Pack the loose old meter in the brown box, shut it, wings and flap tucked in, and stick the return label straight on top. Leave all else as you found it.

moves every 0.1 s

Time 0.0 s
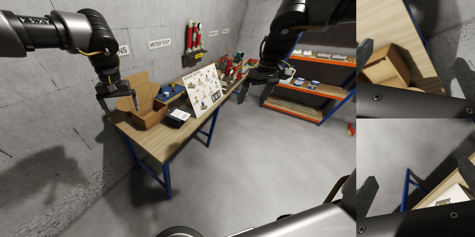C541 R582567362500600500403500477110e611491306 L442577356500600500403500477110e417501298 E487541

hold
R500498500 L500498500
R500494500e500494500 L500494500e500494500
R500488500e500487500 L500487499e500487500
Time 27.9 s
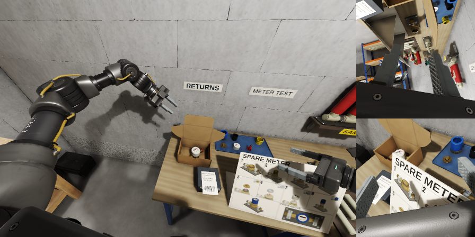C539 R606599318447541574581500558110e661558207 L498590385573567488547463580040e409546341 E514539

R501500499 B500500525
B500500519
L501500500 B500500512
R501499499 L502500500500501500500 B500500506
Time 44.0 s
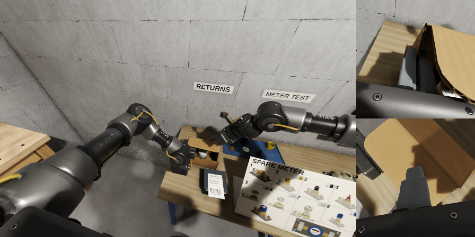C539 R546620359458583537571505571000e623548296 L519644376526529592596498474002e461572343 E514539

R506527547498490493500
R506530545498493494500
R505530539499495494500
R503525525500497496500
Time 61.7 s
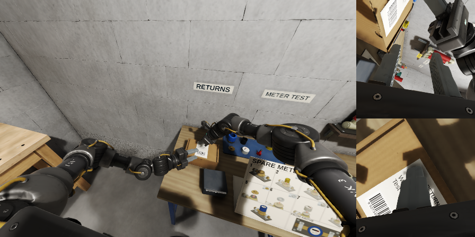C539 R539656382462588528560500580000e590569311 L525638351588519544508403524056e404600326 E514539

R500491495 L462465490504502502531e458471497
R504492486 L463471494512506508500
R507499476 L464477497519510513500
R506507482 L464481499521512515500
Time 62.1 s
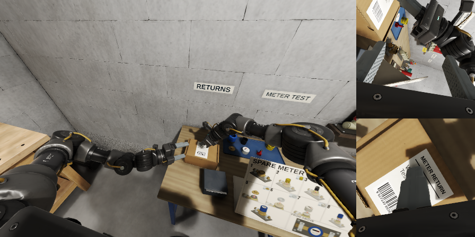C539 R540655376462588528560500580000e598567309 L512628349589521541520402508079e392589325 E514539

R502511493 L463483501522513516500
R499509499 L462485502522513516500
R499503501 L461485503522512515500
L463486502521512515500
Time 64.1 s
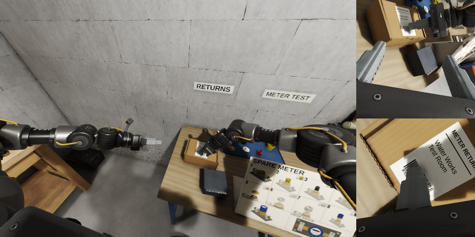C539 R537655363462588528560500580000e605567306 L478614350586542528550442436079e364559307 E514539

R499511495
R500509500
hold
hold
hold
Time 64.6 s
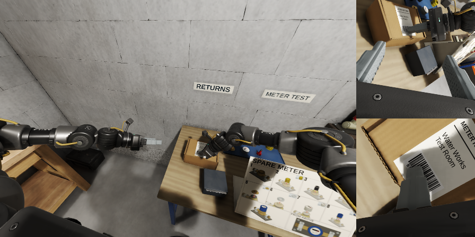C539 R537657362462588528560500580000e605569306 L478614350586542529550442436079e364559308 E514539

hold
R500489500
R502474499500500500540
R509463496503500503540
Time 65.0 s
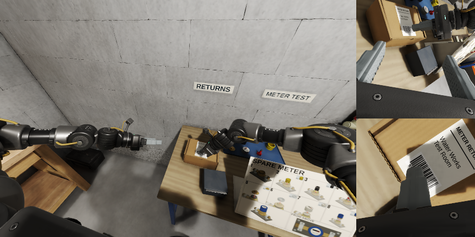C539 R537650361462588529560500580000e607565305 L478614350586542528550441436079e364559307 E514539

R517460490505501506540
R525458485506502508540
R530457482508502510540
R532458482508502511540
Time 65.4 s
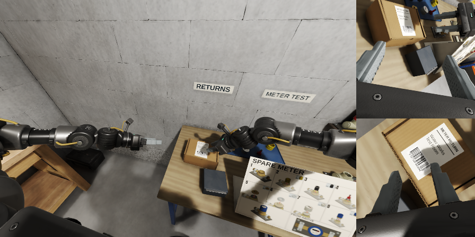C539 R548632355452579539562499578048e625558294 L477614350586542528550442436079e364559307 E514539

R532457482508502511539e548490455
R532457481508502511500e545490451
R531457481509502511500e541492448
R532457481509502511500
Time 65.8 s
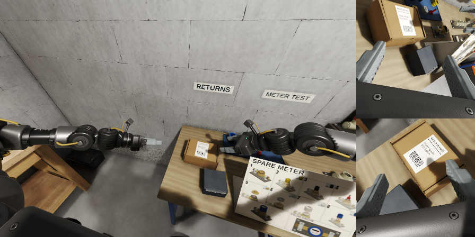C539 R562614347442565550565499576080e645555274 L477614350586542528550442436079e364560307 E514539

R530459483508502510500
R519476490505501506500
R506492497
hold
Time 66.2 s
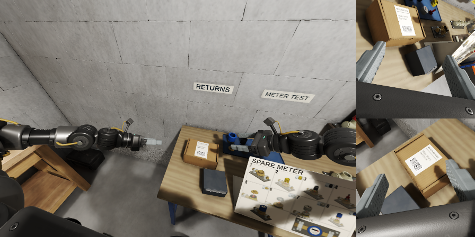C539 R569605343438557554566499575080e653554260 L477614350586542529550442436079e364560308 E514539

hold
hold
hold
hold
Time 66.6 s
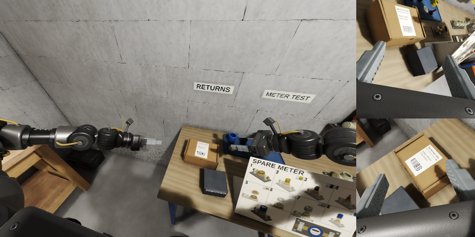C539 R569605343438557554566500575080e653554260 L477614350586542529550442436079e364560308 E514539

R501500499
hold
hold
hold
hold
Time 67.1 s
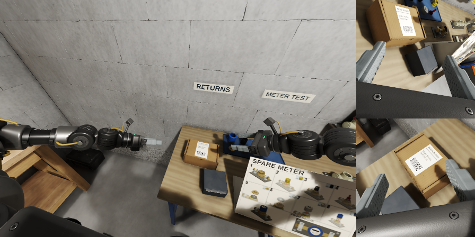C539 R569605343438557554566500575080e653554259 L477614350586542529550442436079e364560307 E514539

hold
hold
hold
hold
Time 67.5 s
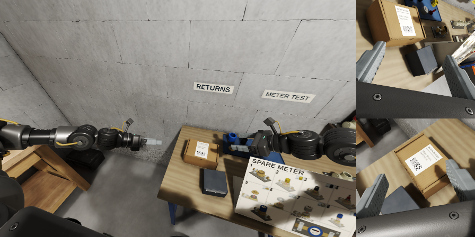C539 R569605343438557554566500575080e653554260 L477614350586542529550442436079e364560307 E514539

hold
hold
hold
hold
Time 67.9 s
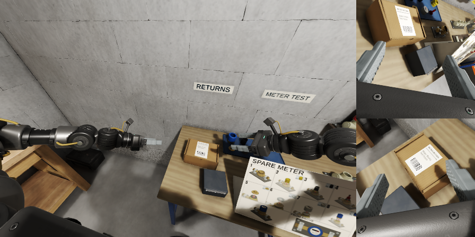C539 R569605343438557554566500575080e653554260 L477614350586542529550442436079e364560307 E514539

done
